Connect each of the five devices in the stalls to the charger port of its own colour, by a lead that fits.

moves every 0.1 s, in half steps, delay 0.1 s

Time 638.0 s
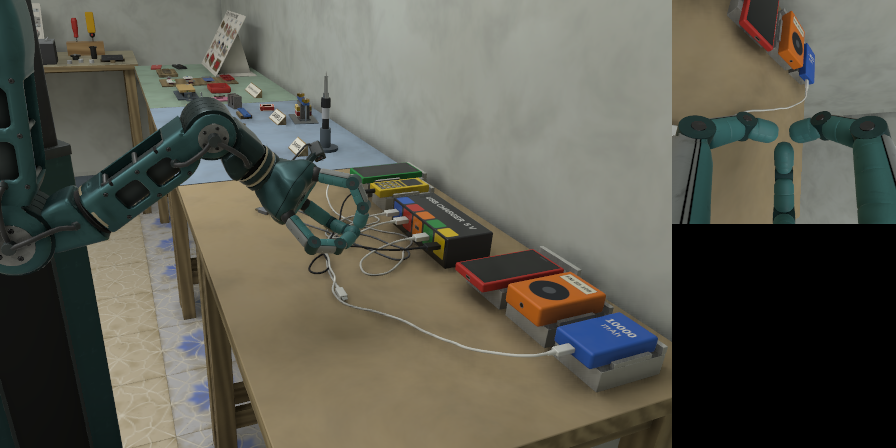C524 R509578424586544474503445416013t500485637i513507636m487507636e403572407

R496528510524512528500
R496528508522512528500
R498530506520512530500
R498534506520512532500
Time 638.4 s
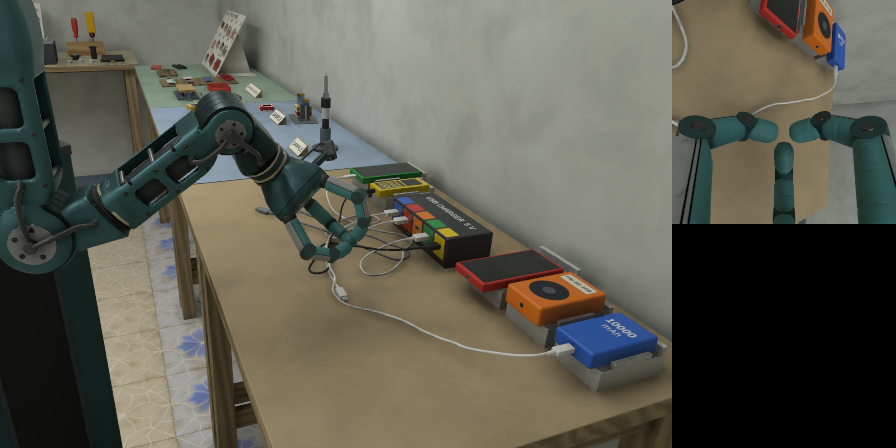C524 R507585426572565476504462408013t500485637i513507636m487507636e412572409

R500536504518512532500
R502536502514512534500
R506536500512512536500
R508536498510510532500
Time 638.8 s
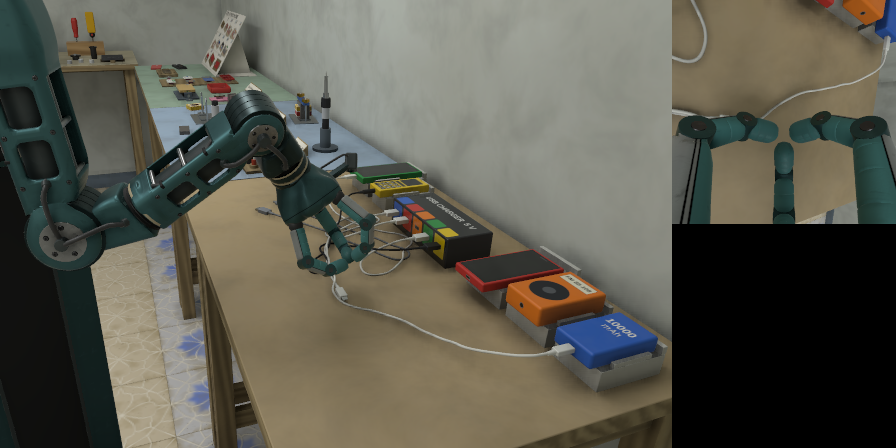C524 R507592426554582479503473404013t500485637i513507636m487507636e419572411

R514532494506506520500
R520528490
R520526490
R514528492
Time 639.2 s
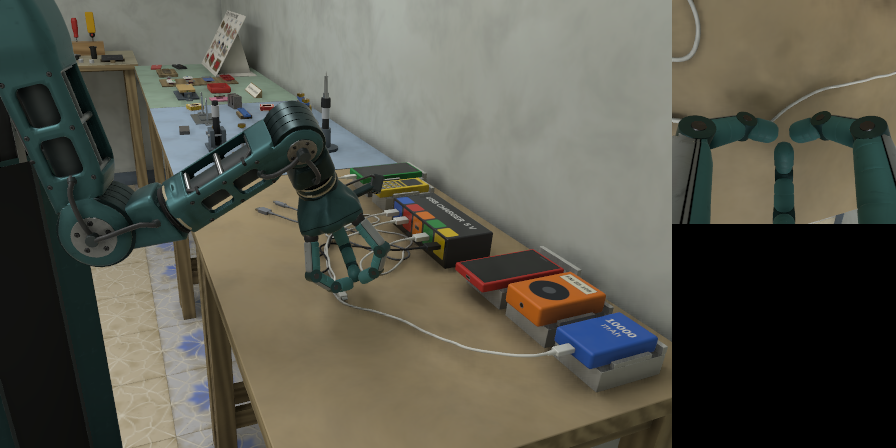C524 R510600425539590481502478402013t500485637i513507636m487507636e428571411

R508526496
R504524498
R502520500
R500516500
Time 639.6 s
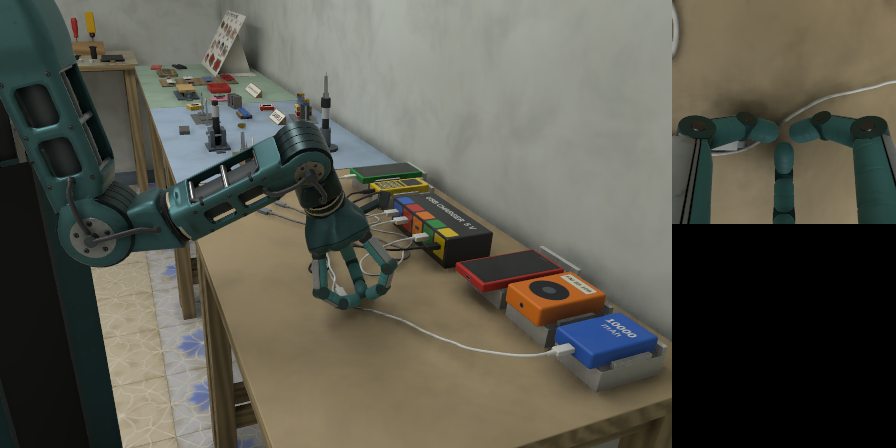C524 R512606424539590481502478402013t500485637i513507636m487507636e427571411

R500512500
R500510500
R500506500
hold
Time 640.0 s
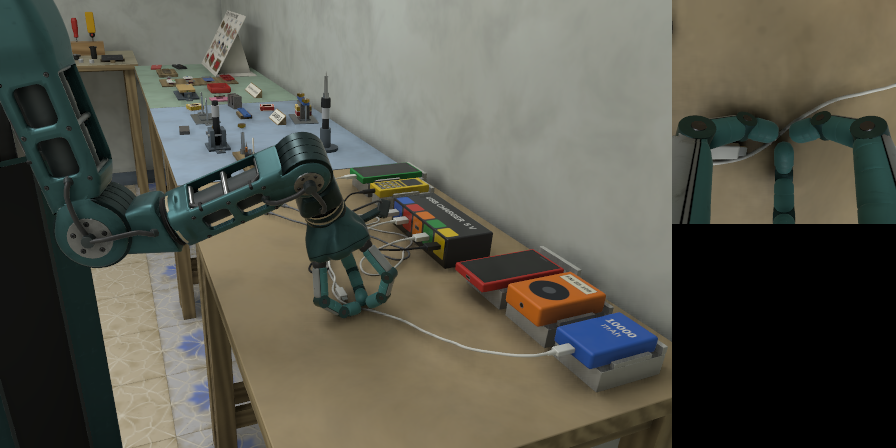C524 R512608424539590481502478402013t500485636i513507636m487507636e426571411

Rt500503500i498499500m502499500
Rt500503499i497498498m503498498
R500502500t500508495i489494492m511494492
Rt500513490i482490485m517490485
Rt500514490i483490485m517490485
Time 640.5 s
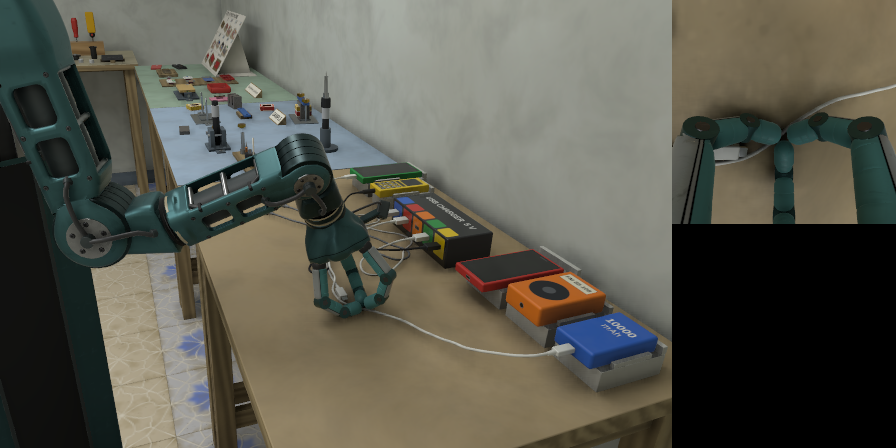C524 R512609424539590481502478402001t500491634i507504633m493504632e426571411

Rt500510493i486492488m514492489
Rt500496504i503502504m497502504
Rt500501500i496498499m503498499
Rt500495503i504502503m496502503
R498490504500502500500t500492502i508505502m492504503
R492476508500506500500
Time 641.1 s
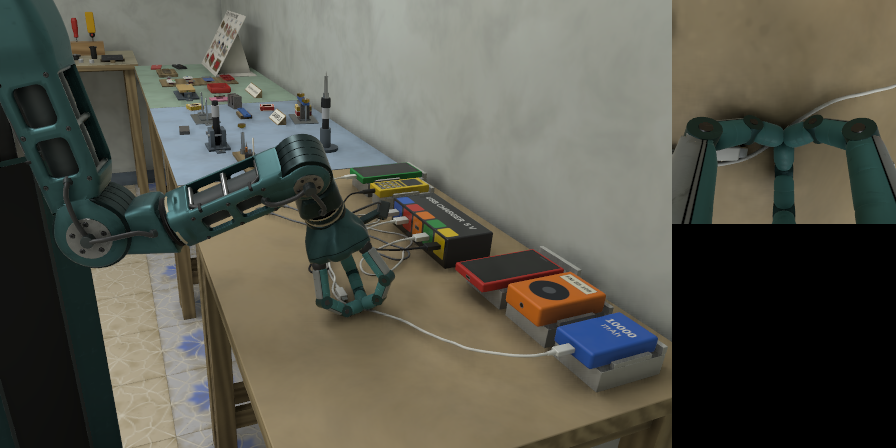C524 R512608425539590480502478402006t500488636i509505636m491505635e426571411

R488472514500516500500
R484478520500528500500t500498500m498501500
R482486524500536500500
R480492526500538500500
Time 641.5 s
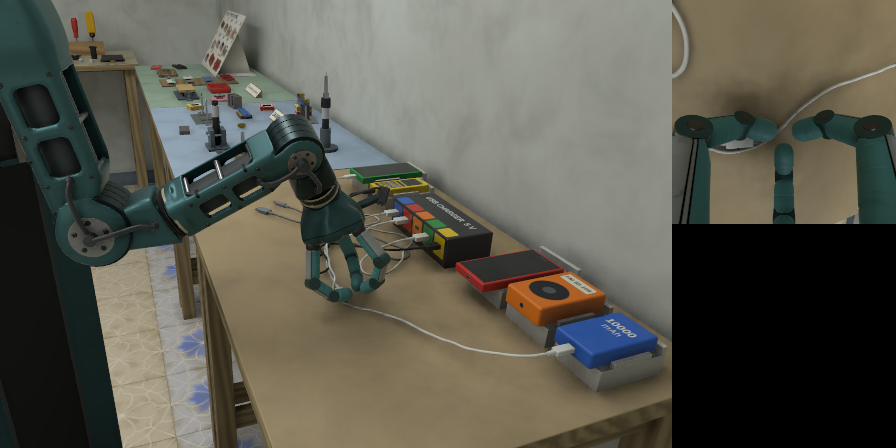C524 R508603428535590473484478404018t500483637i515509637m486508637e425571413

R482496526500536500500
R482502524500536500500
R482510522500530500500
R484516518500522500500
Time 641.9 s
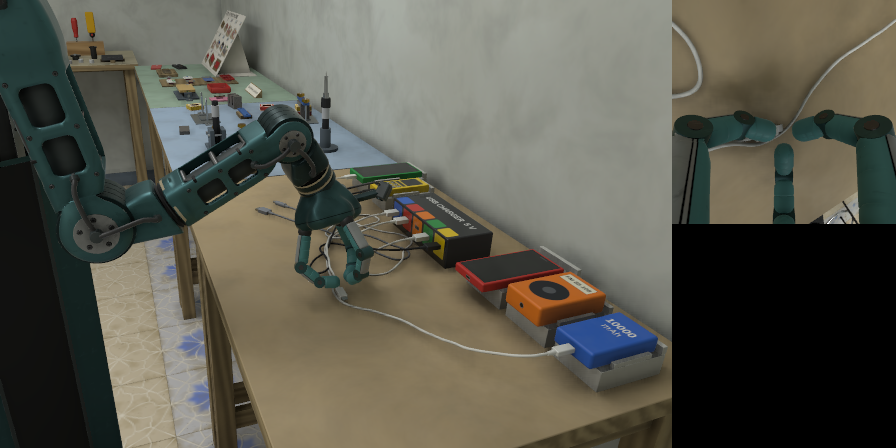C524 R504604433527590465460478411018t500483636i515509637m486508636e424571414

R488516512500514500500
R494516506
R502512504
R510504502
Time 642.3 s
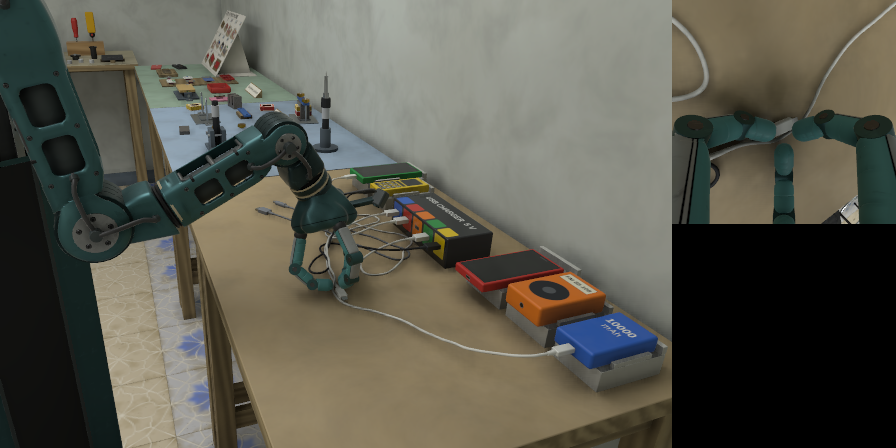C524 R502607435525590464454478414018t500483636i515509637m486508636e423571415

R516500502
R518500502
R520500504
R520500504
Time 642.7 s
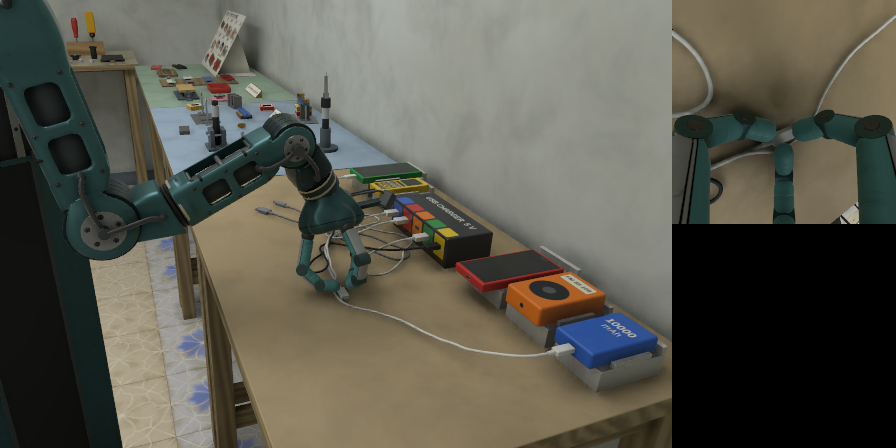C524 R506607436525590464454478414018t500483636i515509637m486508636e426571416

R518500502m499501501
R518500502
R518502504
R516502504
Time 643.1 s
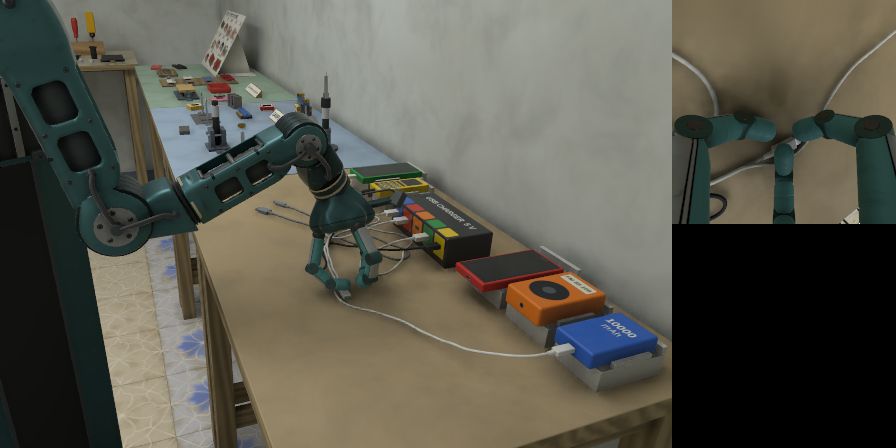C524 R510607436525590464454478414018t500483637i515509637m486508636e429570417

R510492504m498501501
R500478506m499500501
R488470514500506500500m500500499
R482466526500512500500m501500500
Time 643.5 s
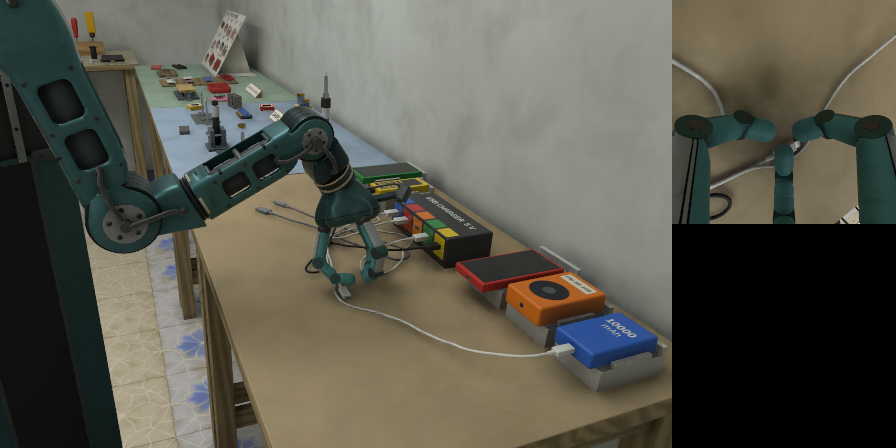C524 R510603438524590463453478415019t500483637i515509637m484509637e431569418

R478468534500516500500
R478474538500518500500
R484486528500514500500
R494494512
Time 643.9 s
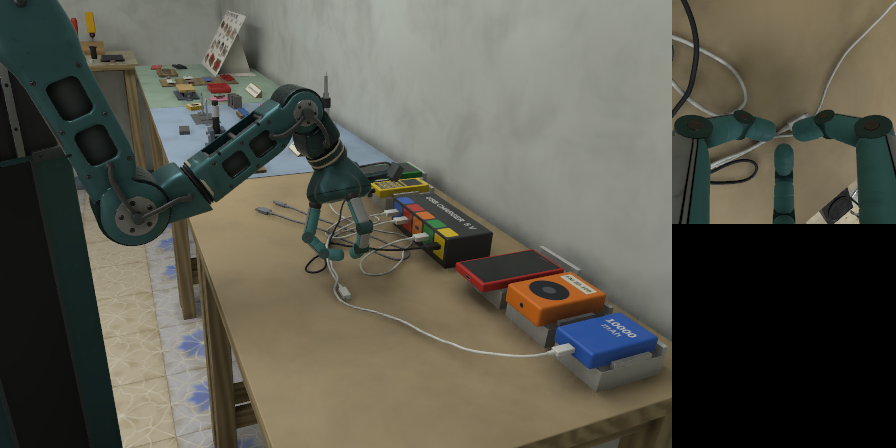C524 R506598445520590461443478420018t500483637i515509637m485509637e433568422

R498498502500502500500
hold
R500500498
R500508484
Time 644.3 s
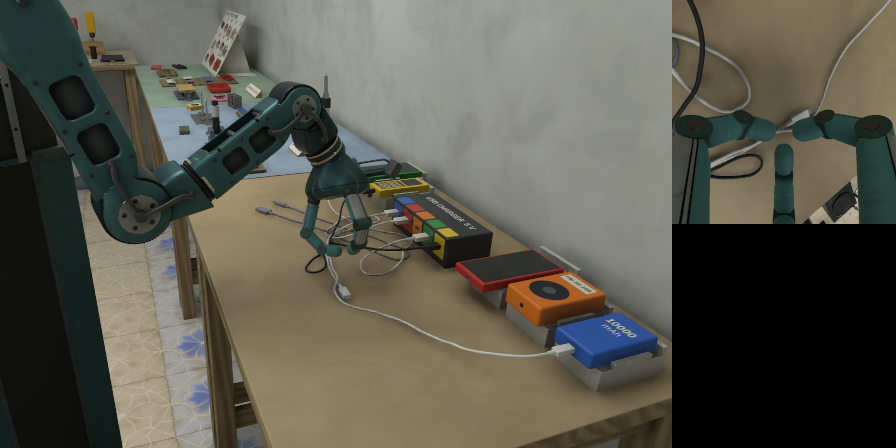C524 R506597445520590461443478421018t500483637i515509637m485509637e433568423

R498518464
R496526456
R496530462
R496530474
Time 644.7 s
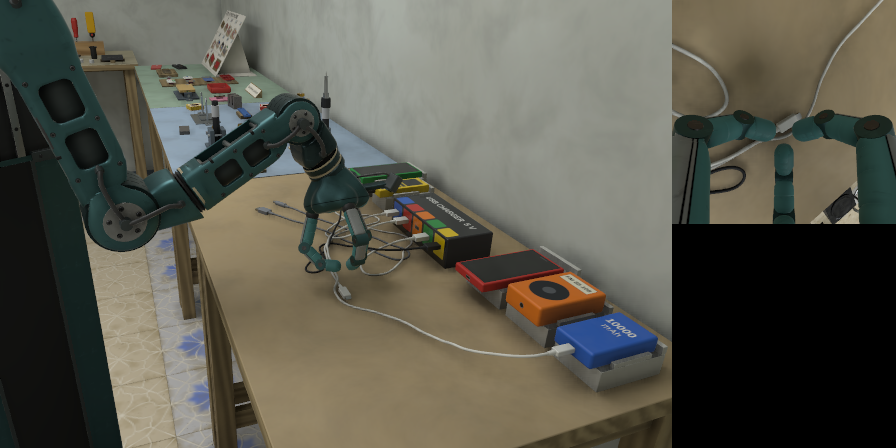C524 R505602439520590461443478421018t500483637i515509637m485509637e430570419

R498526486
R498520494
R500514498
R502510500
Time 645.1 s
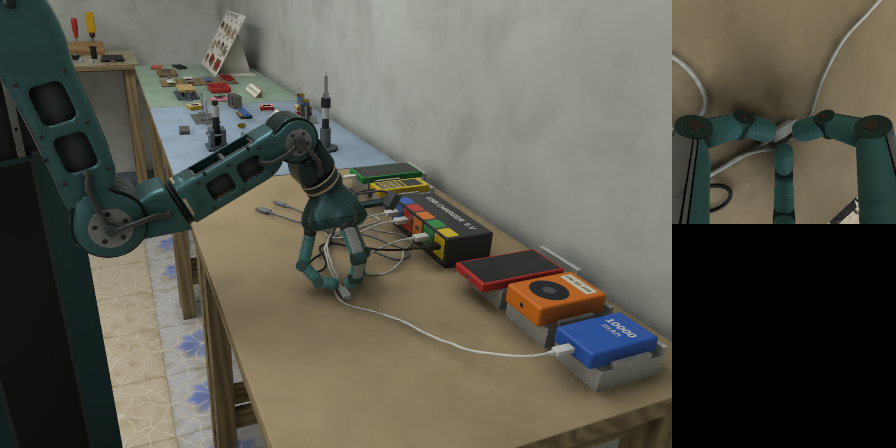C524 R505607436520590461443478421018t500483637i515509637m485509637e427570417

hold
R502502500
R504502502
R506502502
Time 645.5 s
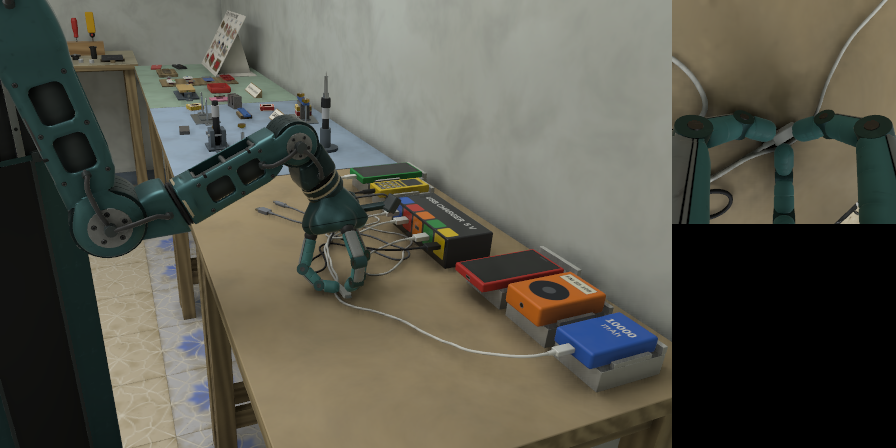C524 R505608436520590461443478421018t500483637i515509637m485509637e427570417

R508502504500498500500
R510502504500494500500
R512502506500492500500
R512502506500490500500
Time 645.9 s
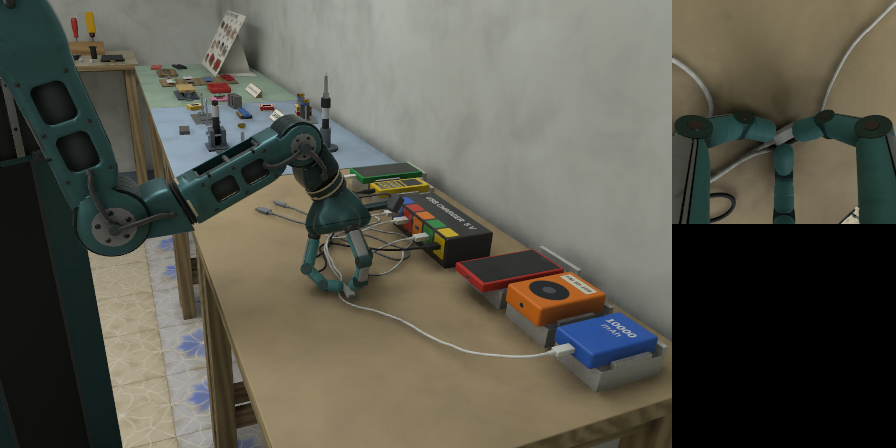C524 R507608437521590462446478419018t500483637i515509637m485508636e428570417

R512502506500488500500
R510502506500488500500
R510502506500488500500m499500500
hold
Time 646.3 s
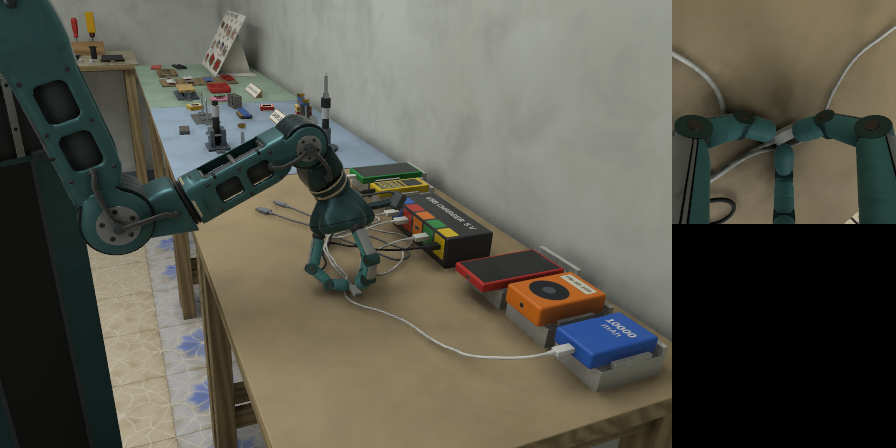C524 R509608438524590463453478414018t500483637i515509637m485508636e429570418

hold
hold
R500500500514498496500m499500501
R500500500530494492500
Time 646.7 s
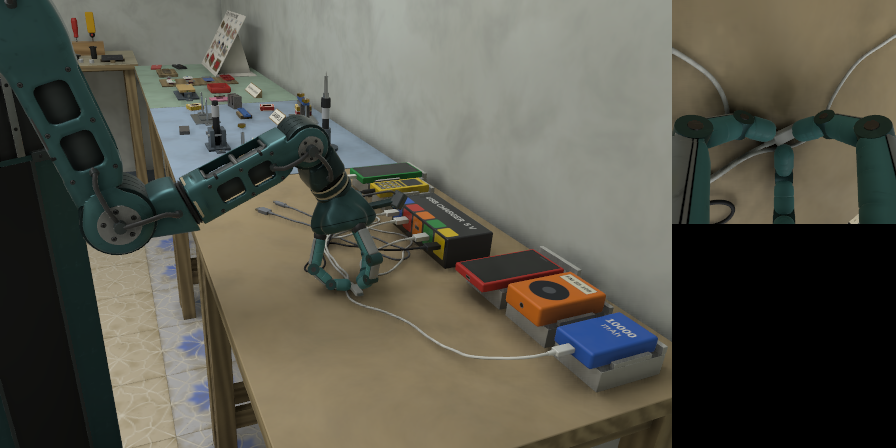C524 R510608438525590465454479414018t500483637i515509637m485509636e430570418

R498500498536494492500
R496500498536494492500
R496500498534494490500m499500502
R494500498532496492500
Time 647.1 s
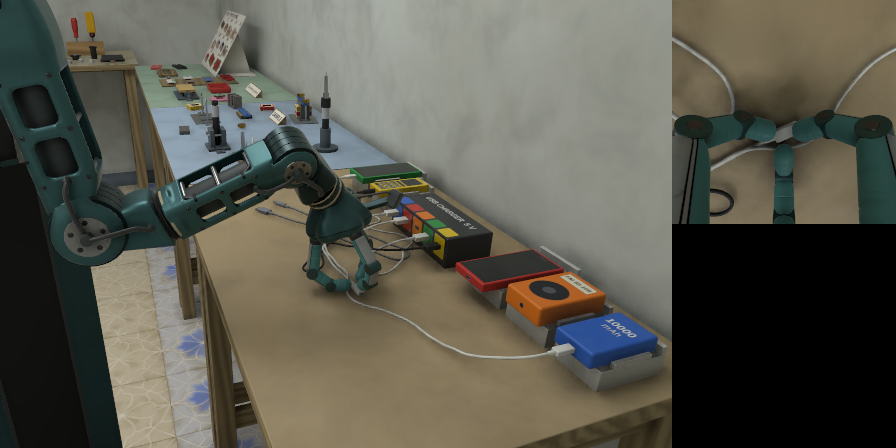C524 R509608439531594491458505410018t500483637i515509637m485508636e423571413

R490502498520498496500
R486502500
R484502500
R484502500
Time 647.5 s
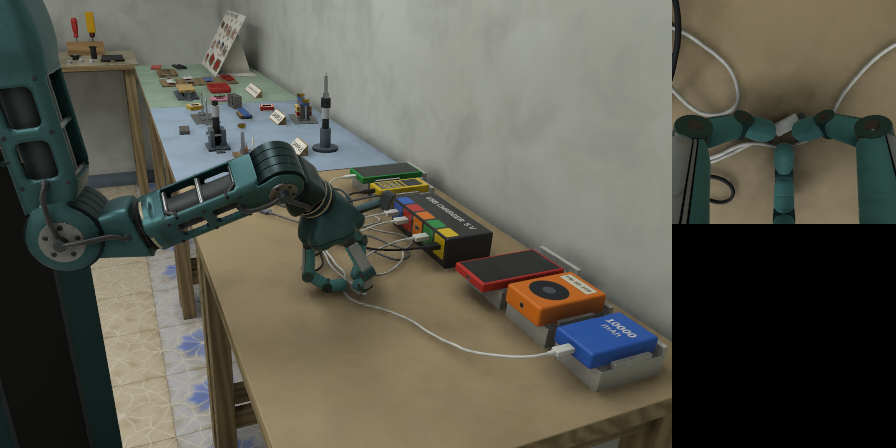C524 R507607439534594502459517410018t500483637i515509637m486508637e418572410

R484504500m498501501
R486502498
R490502498m497502501
R496500500
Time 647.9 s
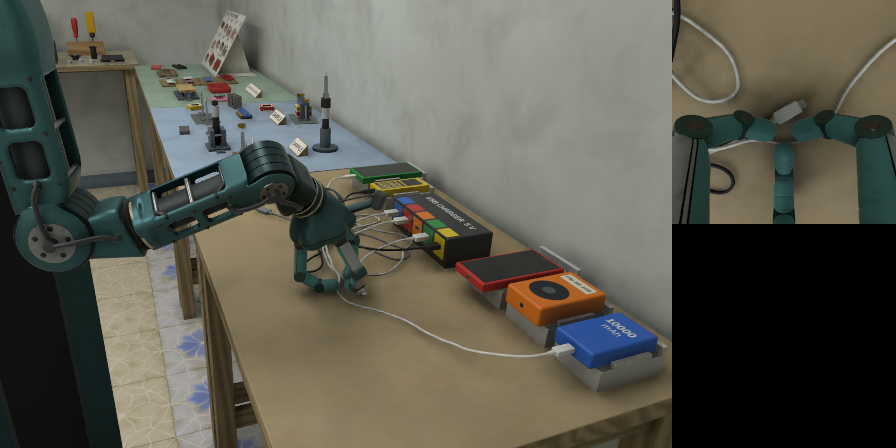C524 R504607439534594502459517410018t500483637i515509637m486508637e414572410

R498494500496500500500
R500488500490502500500
R502482504484510500500m499500500
R504480510480518500500m501499499
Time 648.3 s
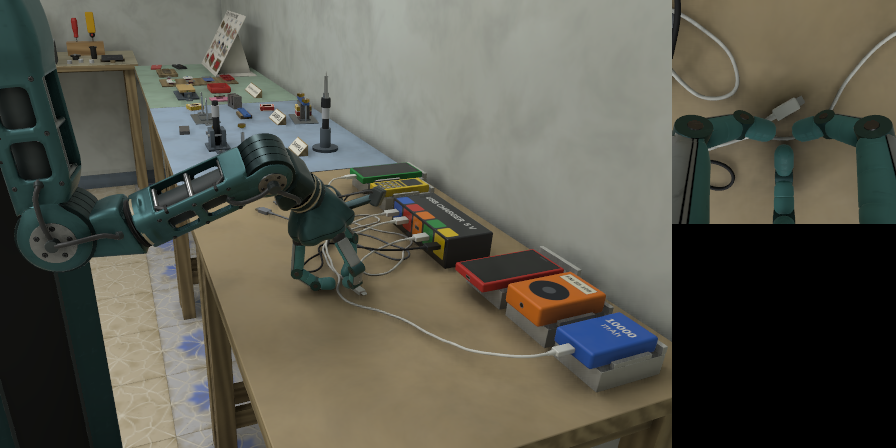C524 R504606438534594497458512410019t500483637i515509637m484509637e415572410

R504482512476522500500
R506486514476522502500
R508488516476522508500
R510490516478522512500
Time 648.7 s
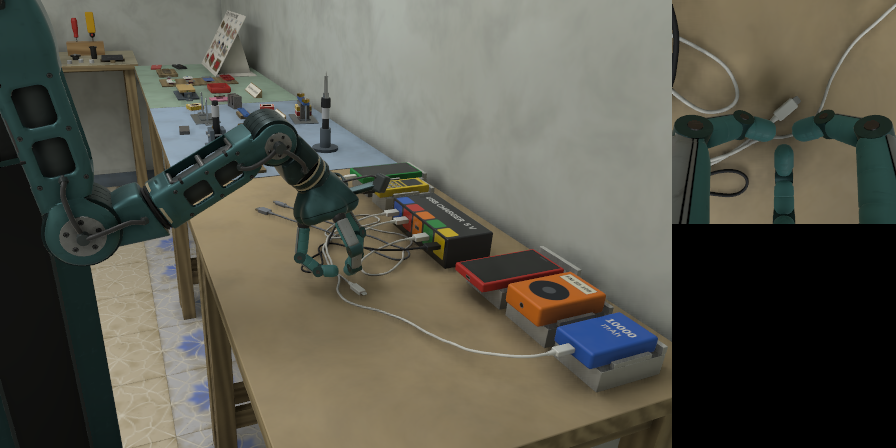C524 R505602441529592473442494419019t500483637i515509637m485509636e423571415

R512492518480522514500
R510494518482520516500
R506496512490512512500
hold
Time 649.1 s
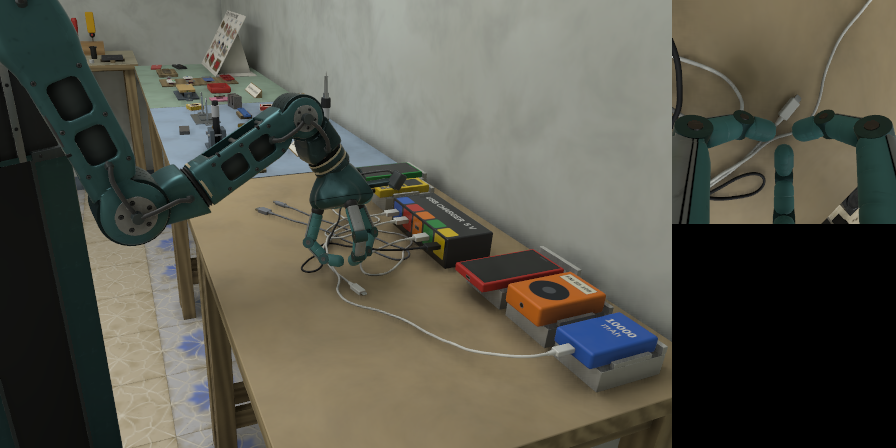C524 R507601444516590459433479428019t500483637i515509637m485509636e432569422

R498500498500500500500
hold
R500502498500498500500
R506508492500486500500
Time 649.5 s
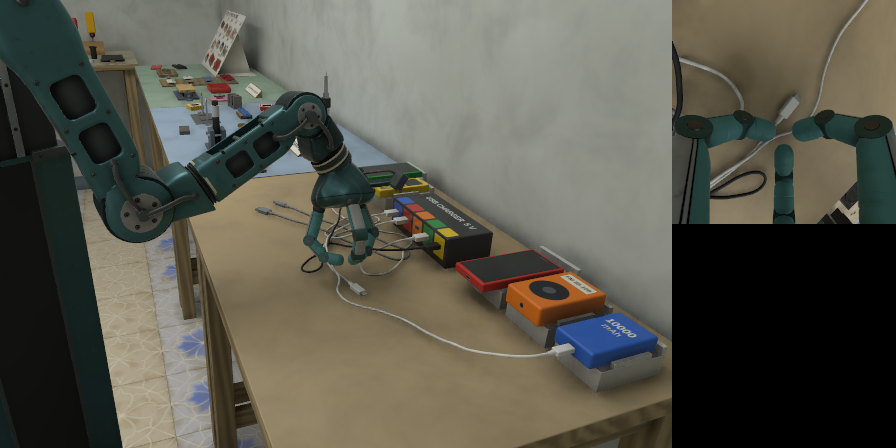C524 R507601444515590459433478429019t500483637i515509637m485509636e434568423

R508516484500476500500
R506520482500470500500
R504520484500472500500
R502520490500480498500
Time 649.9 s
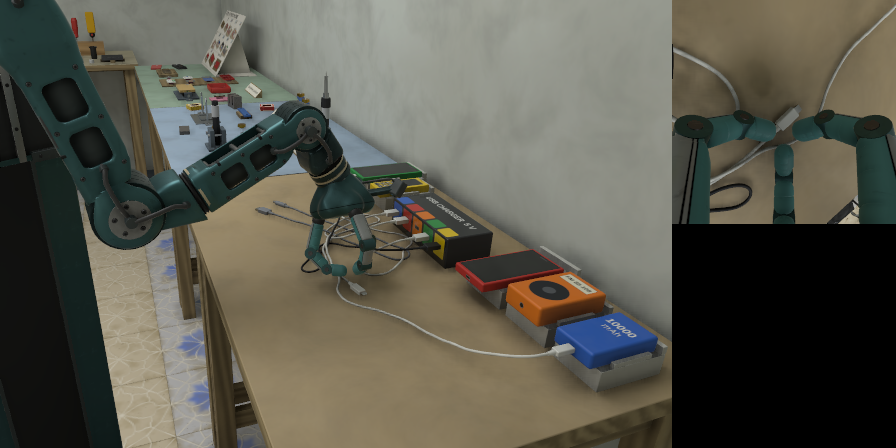C524 R508605441523590462449478417019t500483637i515509637m485509636e430569419

R502520496500490500500
R502518500
R500512500500498500500
R496508500
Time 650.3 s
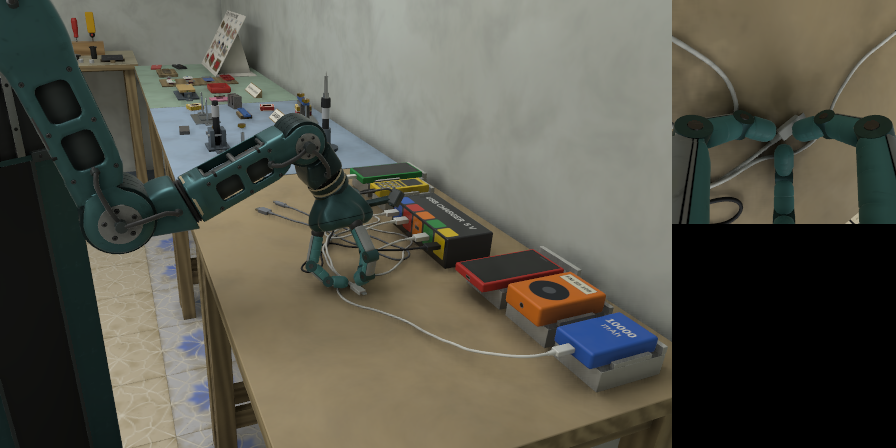C524 R509608440524590463453478415019t500483637i515509637m485509636e429570418

R492504500
hold
hold
Rm499501502
hold
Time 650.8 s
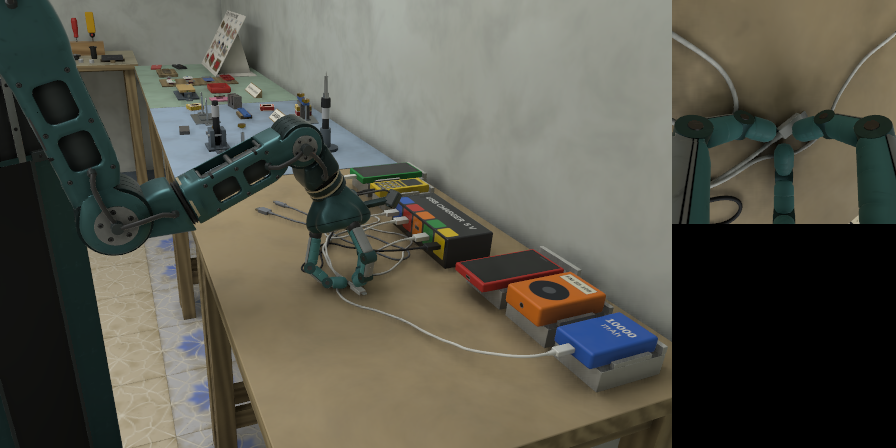C524 R508608440525590463453478414017t500483636i515509637m486508636e428570418

Rt500502500i497498500m501499501
R496504502t500505500i495497500m504498501
R496506504
Rt500504500i496498499m504498500
Rt500503498i494497496m505497497
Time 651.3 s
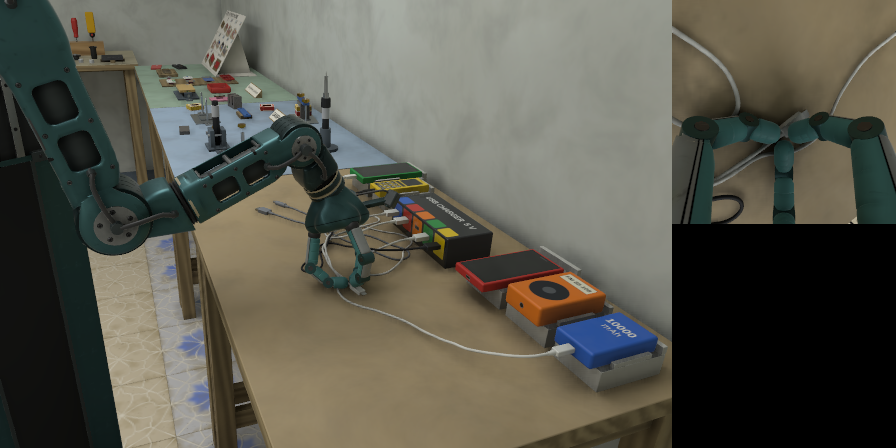C524 R507609440525590463453478414008t500487636i511506637m490506636e428570418

Rt500511492i485491487m514492488
Rt500513490i483490485m517490485
Rt500510494i490494493m513493490
Rt500511492i488493490m515491487
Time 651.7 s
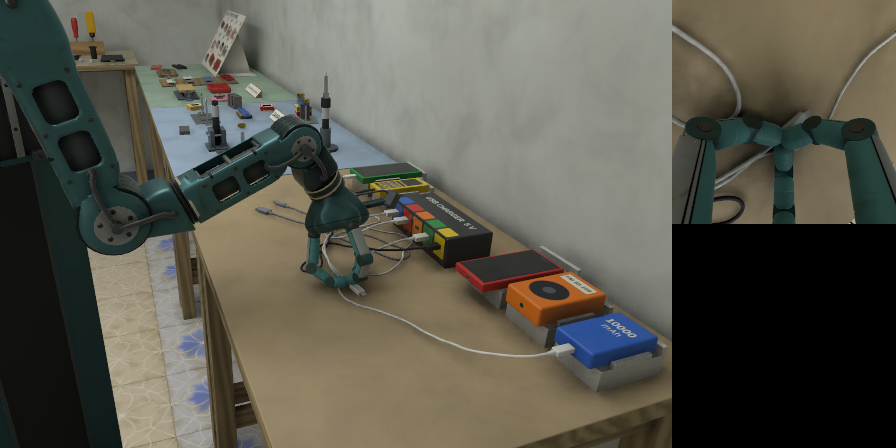C524 R507609441525590463453478414001t500490635i506503633m491505635e428570418

Rt500517486i481489481m523487477
Rt500519484i479488478m525486474
hold
Rt500519483i478487477m525485473
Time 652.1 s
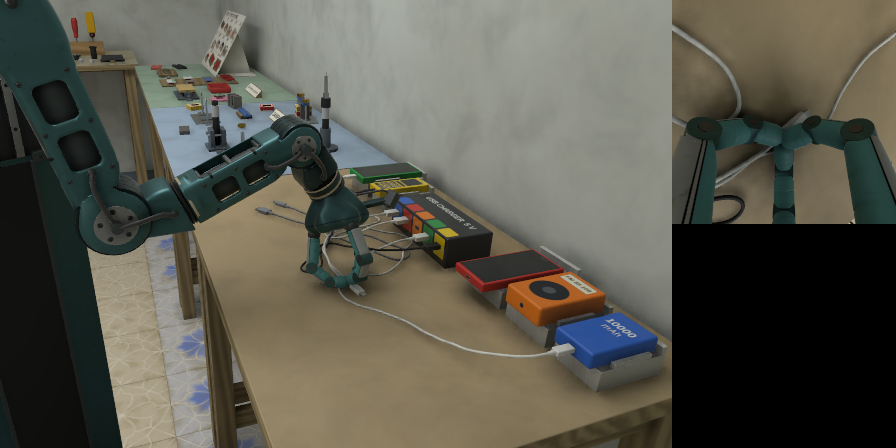C524 R507609441525590463453478414001t500490636i505503633m491505636e428570418

R500498500t500520483
R500490500
R500480500t500519484i479488479m525486475
R500470500t500516486i482490483m522488479
R498464500t500515488i483490485m520488481
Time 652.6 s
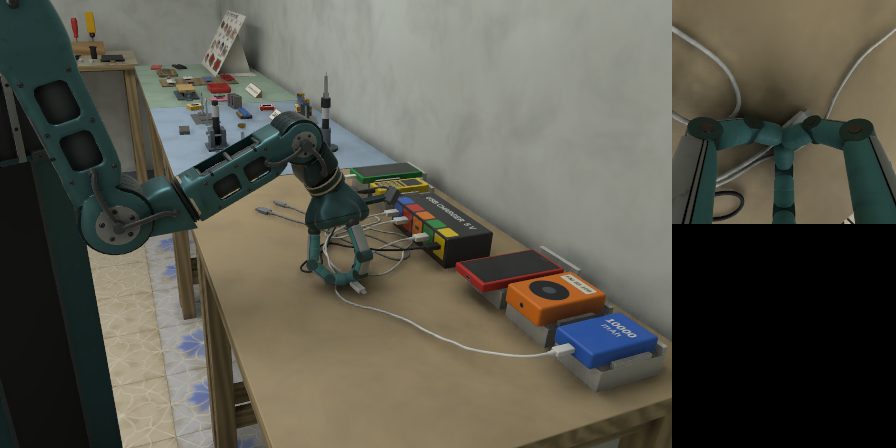C524 R507606441525590463453478414000t500491636i505503634m492505637e429570418

R500462500
R500476500i483490484
hold
R500500500
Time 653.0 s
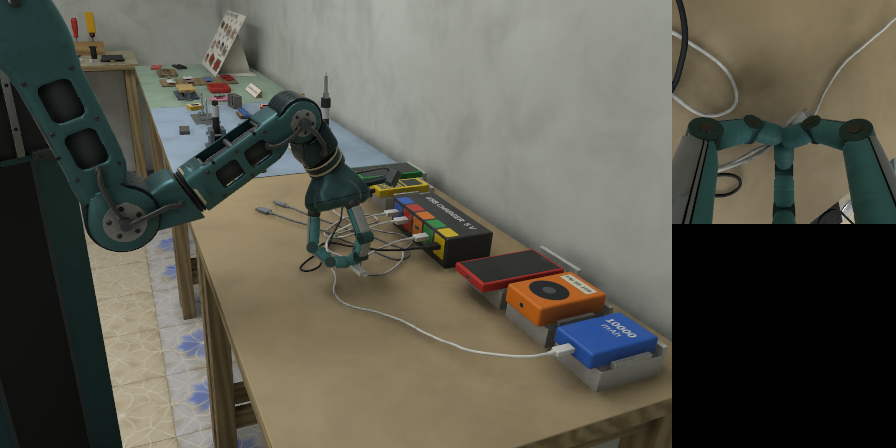C524 R507600441525590463453478414000t500491637i505503634m492505637e430569419

hold
R502498498500498500500
R508490492500484500500
R514484486500470498500
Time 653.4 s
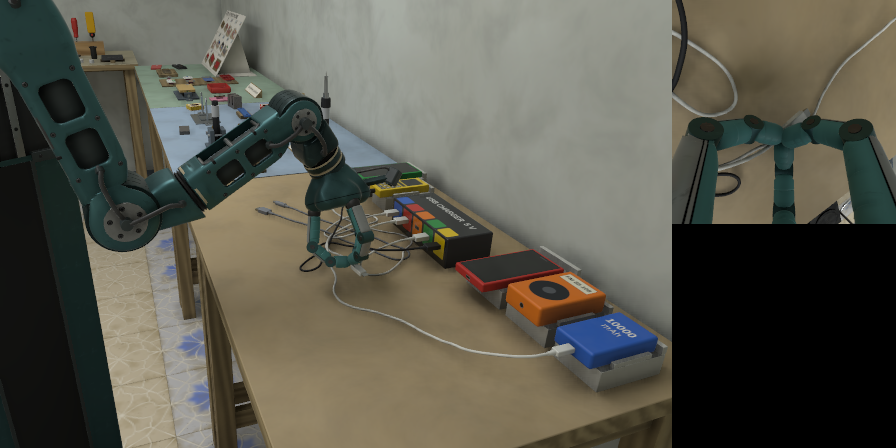C524 R508599440525590464455478414000t500491637i505503634m492505637e431569419

R520484482498464498500
R524490480498462500500
R528494480500462500500
R528496480500462498500
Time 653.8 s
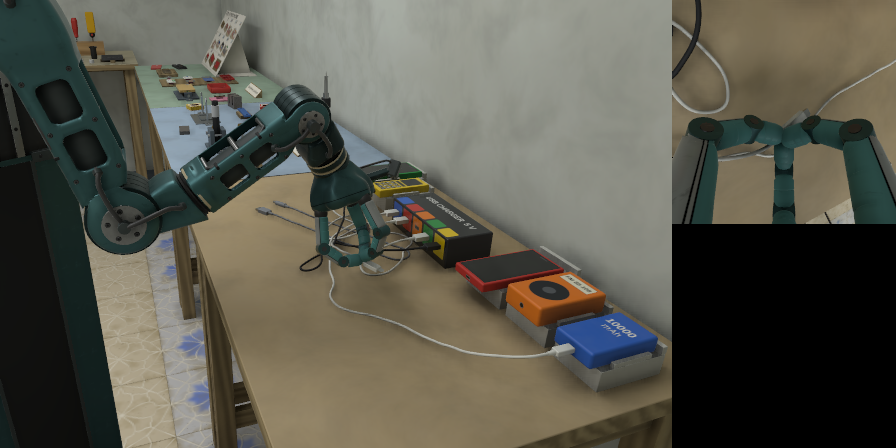C524 R512596437535589471480477405000t500491637i505503634m492505637e432569417

R528498480498462498500
R528500482498462498500
R528500482500462498500
R528502484500462498500
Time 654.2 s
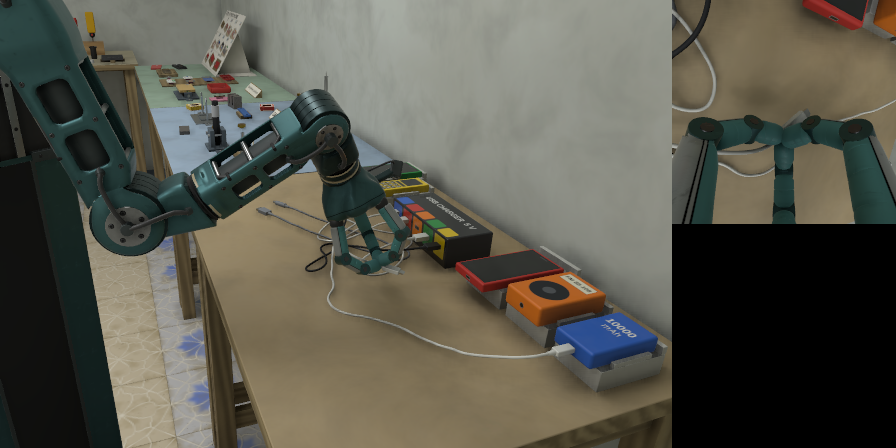C524 R519596433543588482507477403000t500491637i505503634m492505637e436568415

R530502486500462498500
R530504486500462498500
R530504486500462498500
R530506488500462498500
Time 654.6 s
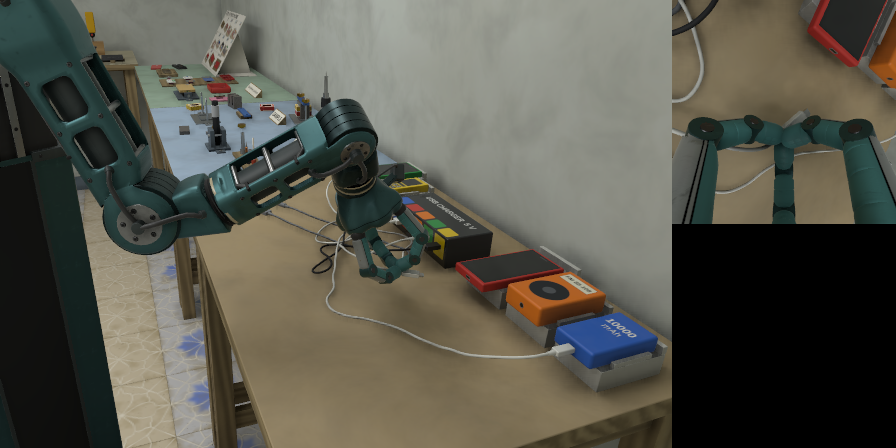C524 R526597430548588497538476410000t500491637i505503634m492505637e443566411

R532506492500462498500
R534506494500462498500
R536508496500462498500
R536510498500464498500
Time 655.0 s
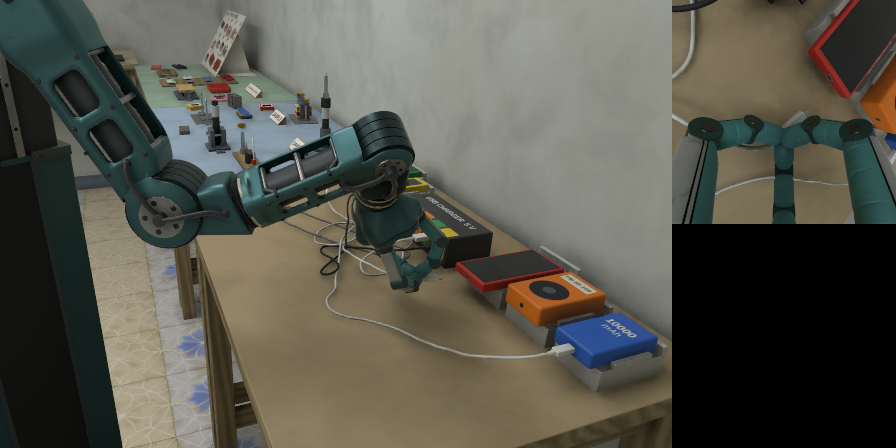C524 R532598429549587510558476423000t500491637i505503634m492505637e450563410

R536508502500474498500
R534506506500484498500
R522504506500492500500
hold
